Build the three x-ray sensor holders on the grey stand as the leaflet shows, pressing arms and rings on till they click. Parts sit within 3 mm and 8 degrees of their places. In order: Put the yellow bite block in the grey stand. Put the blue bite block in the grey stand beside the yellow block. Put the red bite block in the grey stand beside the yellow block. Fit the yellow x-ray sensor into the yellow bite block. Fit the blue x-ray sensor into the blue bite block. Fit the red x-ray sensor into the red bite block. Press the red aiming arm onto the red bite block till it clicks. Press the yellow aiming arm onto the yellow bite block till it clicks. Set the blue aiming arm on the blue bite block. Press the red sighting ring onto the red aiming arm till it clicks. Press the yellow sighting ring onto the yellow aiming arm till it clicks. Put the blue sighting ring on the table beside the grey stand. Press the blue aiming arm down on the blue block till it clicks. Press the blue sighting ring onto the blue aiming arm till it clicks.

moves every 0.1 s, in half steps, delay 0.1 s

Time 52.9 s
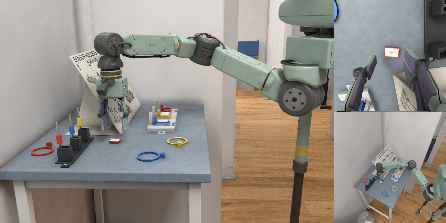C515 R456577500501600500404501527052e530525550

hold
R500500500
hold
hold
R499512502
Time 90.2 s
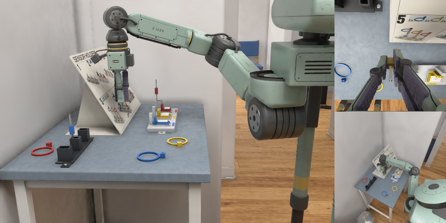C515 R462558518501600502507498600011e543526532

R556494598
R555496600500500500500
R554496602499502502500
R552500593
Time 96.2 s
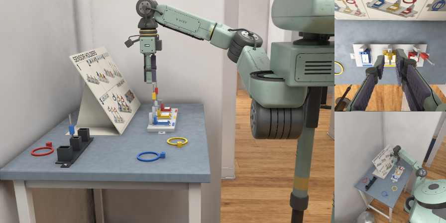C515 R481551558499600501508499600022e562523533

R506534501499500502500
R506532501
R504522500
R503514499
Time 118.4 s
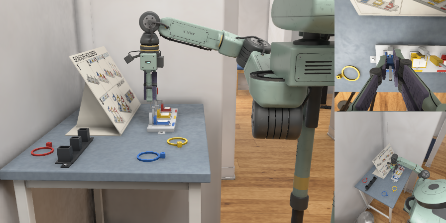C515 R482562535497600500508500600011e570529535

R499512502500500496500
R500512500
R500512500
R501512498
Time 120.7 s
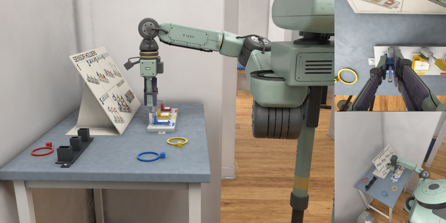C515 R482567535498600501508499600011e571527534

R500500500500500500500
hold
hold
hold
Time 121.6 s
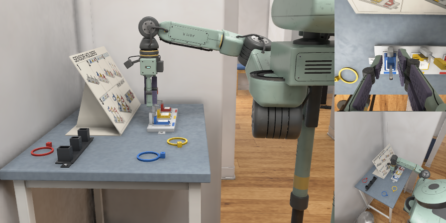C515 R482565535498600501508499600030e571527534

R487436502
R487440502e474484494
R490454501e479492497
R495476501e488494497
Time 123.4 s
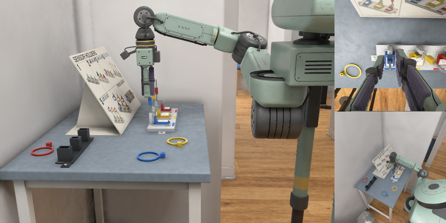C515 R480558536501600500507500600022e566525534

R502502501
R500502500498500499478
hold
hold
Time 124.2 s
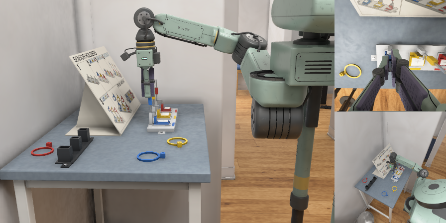C515 R481559536501600500508500600003e566525534

hold
hold
R503500499
R503500499501500503500
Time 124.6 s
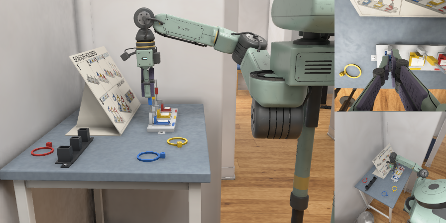C515 R481559536501600500508500600003e566525534

hold
hold
hold
R500504500
R502506501
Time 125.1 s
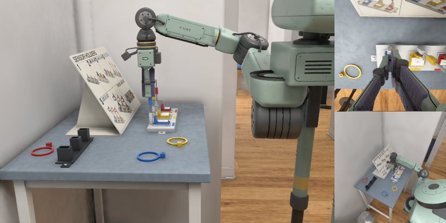C515 R481559536500600500508500600003e567525534

R502512501
R502518501
R502524501
R502528501
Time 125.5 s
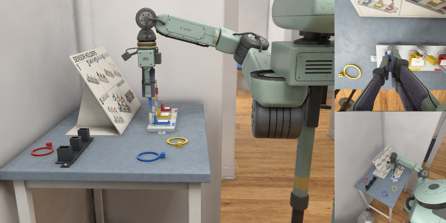C515 R481559535499600500507500600003e567526534

R502532501
R503534502
hold
hold
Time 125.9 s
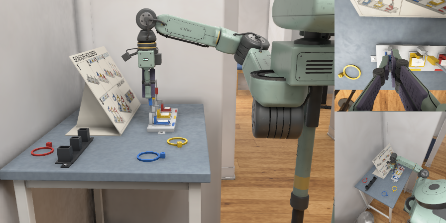C515 R481560535499600501507499600003e567526534

R502524501
R502516501
R500506500500500500500
R500500500500500500520
R500500500
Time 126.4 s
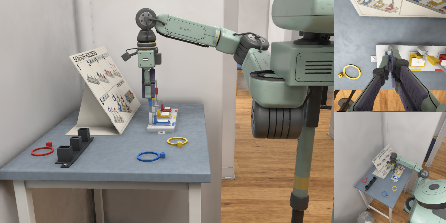C515 R481560535499600501507500600003e568526534

R500500500
hold
hold
hold
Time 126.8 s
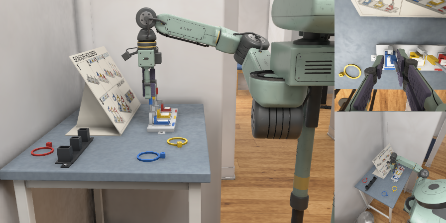C515 R481559535499600501507500600026e568525534

R497500501
R493486500
R490468501
R488458500
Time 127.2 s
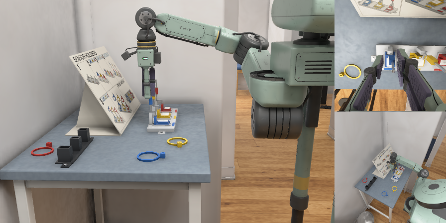C515 R480558536499600500507500600026e567525534

R487460502
R490476501
hold
hold
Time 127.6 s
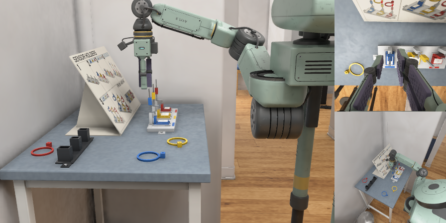C515 R478550536499600500507500600026e563521532

R498496496502498501500e496504502
R493490491502496501500e489508503
R484492476500488500500
R471500462500478500500
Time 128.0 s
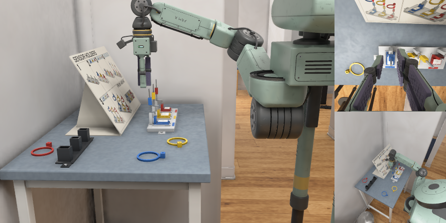C515 R477549534499600501505499600026e562522532

R457512442500466500500
R444522425500454500500
R435532413498448499500
R434536412498448499500
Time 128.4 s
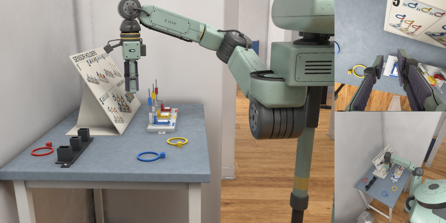C515 R467552521499600501477499597026e553523532

R428540413500446500500
R424540420500446500500
R414540433500444500500
R406538451499446502500
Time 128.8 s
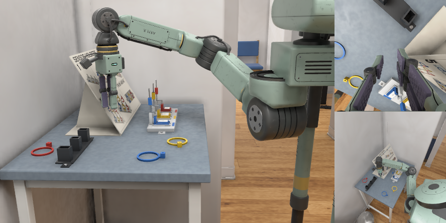C515 R449562502500600500437500577026e530528528

R398540468499446502500
R390540477500446500500
R389538483500446500500
R390538486501448503500
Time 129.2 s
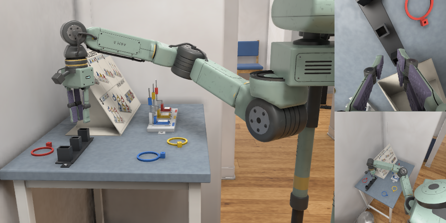C515 R429569496501600500414501551026e515532521

R401534490501454503500
R419528492501462503500
R443518494501474503500
R468510500501484503500
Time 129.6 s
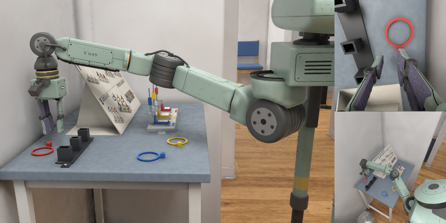C515 R410576493501600499402501521026e497536507

R485502502
R494500503502498501500
R497500501
hold
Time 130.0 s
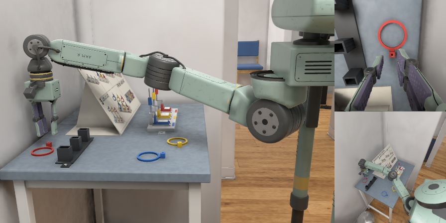C515 R407577493500600500401500516026e494537503

hold
R496510502
R494522503
R495536501
R497540501499498502500
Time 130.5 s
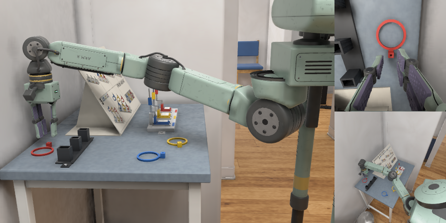C515 R406579493500600500401500516026e493538502

R499530502
R500516500500500500500
R500508500
hold
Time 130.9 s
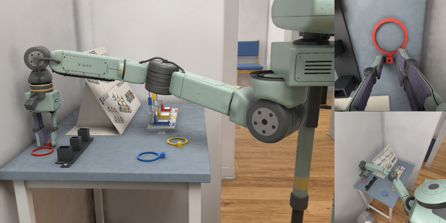C515 R406585494500600500401500515026e494541504

hold
R500498500500500500474
hold
R500500500
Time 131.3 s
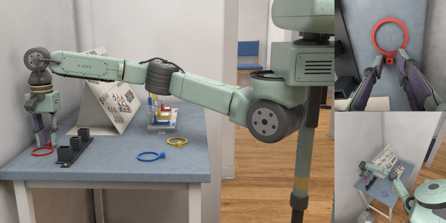C515 R405585494500600500401500515024e494542504

hold
hold
hold
hold
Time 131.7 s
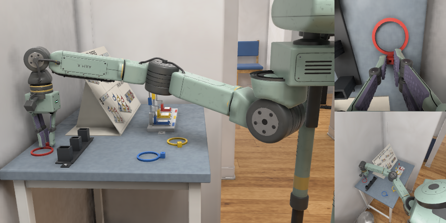C515 R405585494500600500401500515013e494541504

hold
R500498500
R500490500
R500478500
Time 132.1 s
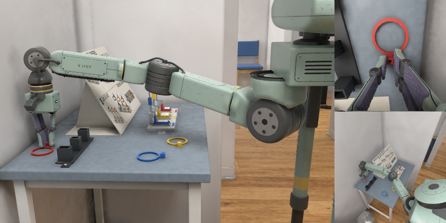C515 R406585494500600500401500515012e493541504

R500468500
R501466498
R501476498
hold
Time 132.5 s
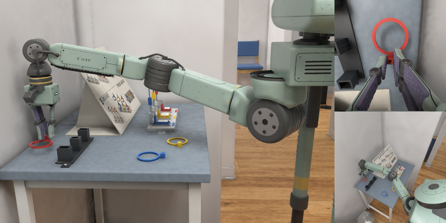C515 R406578494500600500401500515012e493538502

hold
hold
hold
R507496500500508500500
R516490500500520500500
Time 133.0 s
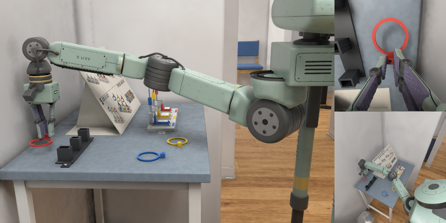C515 R406578494500600500401500516012e493538502

R537480501500538500500
R559472502500554500500
R585466506498570499500
R603460510498584499500
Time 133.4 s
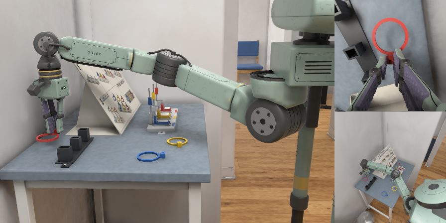C515 R415574494499600501411499546012e499536509

R613458513498592499500
R615458517499592497500
R613456525498592496500
R606454533498590496500e597470536
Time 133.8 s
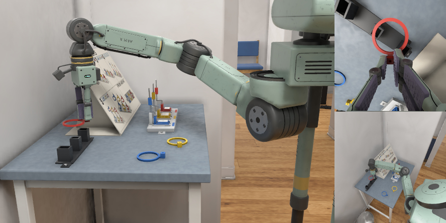C515 R439565497499600501458499591012e519530523

R607450540499592497500e599466529
R604448545499594497500
R600448547499592497500
R592452550498590499500e589484511
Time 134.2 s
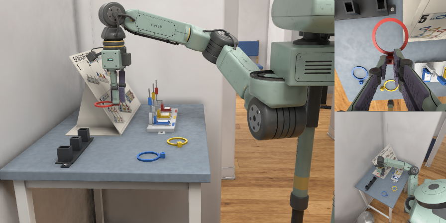C515 R461555506499600500524500597012e541522529

R582458558498592499500e573504513
R567466563499592497500e558510511
R548478572499594497500e544506508
R532488579499594497500e534500502
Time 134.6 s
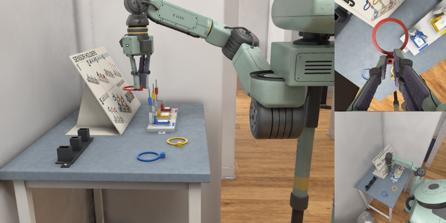C515 R477547518500600499580501561012e558521532

R517498585500590500500e522504502
R510500585503588499500e511504502
R509502587501590498500e508504502
R510502585500592500500e507496500
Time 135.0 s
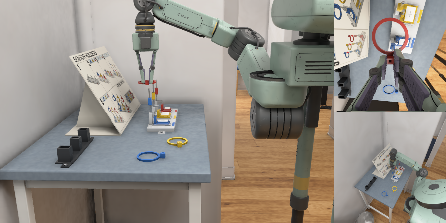C515 R481546536500600499600500497012e563522532

R510504585502590501500e503500499
R509502587503590499500e497500498
R508502584503590499500e490504501
R508500584503590499500e486502501
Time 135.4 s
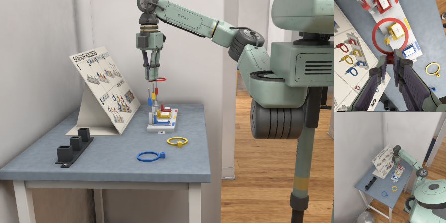C515 R483546557500600499571500429012e562522532

R509502587502590501500
R508502584502588501500
R507502574502578501500
R506500561503564499500
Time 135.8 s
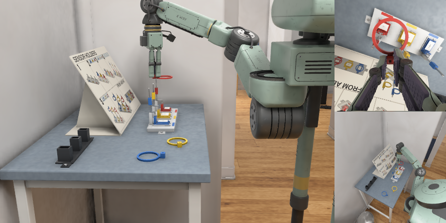C515 R485547572499600499521499402012e559522532

R503500541503544499500
R501500522503526499500
R501500510500512500500
R500500504500504500500
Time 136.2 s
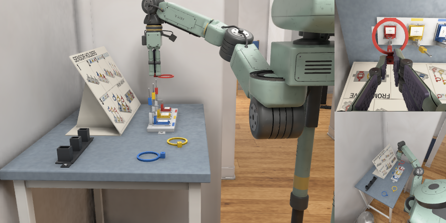C515 R486547580499600501492500400012e554521531

hold
hold
R500500500500500500500
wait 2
R500504500
